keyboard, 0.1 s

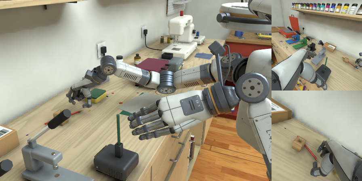R -236 471 901, -15 98 -13, -91 -9 40, 22, tips 16 20 107, 17 70 108, 6 44 74, -10 40 66, -21 39 59. L 44 293 511, -44 66 61, 86 10 50, 96, tips 15 12 123, 21 -106 124, 4 -106 125, -13 -107 122, -28 -104 102. Camera 1407, 0 40 91, 100 0 0

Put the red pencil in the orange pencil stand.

R> a4 f2 s1 k1 e2 x7 thumb -1 -1 0 index -1 2 -1
